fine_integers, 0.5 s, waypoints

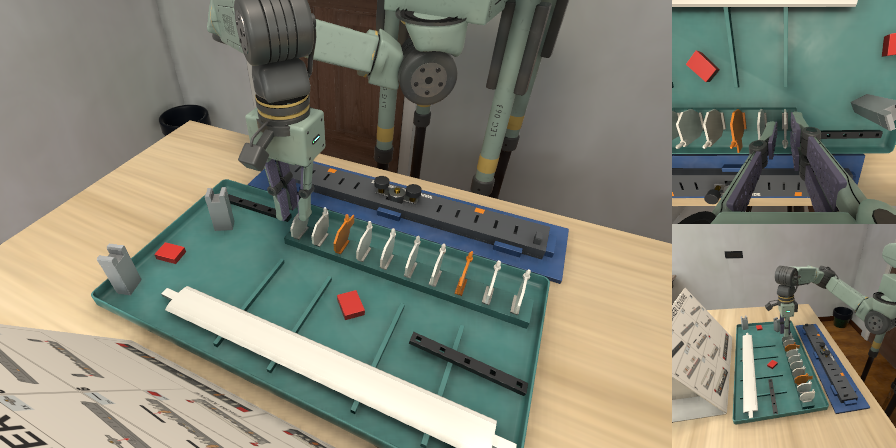R 655 -3 83, -1 0 -100, 11 -99 0, 17. Base. Camera 1009 312 468, -61 -42 -67, -55 83 -2
65487,-269,8261,31352,1762,-159,1689,0,0,0

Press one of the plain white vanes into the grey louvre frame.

65581,-353,7684,31317,1801,-50,1689,5,-3,2
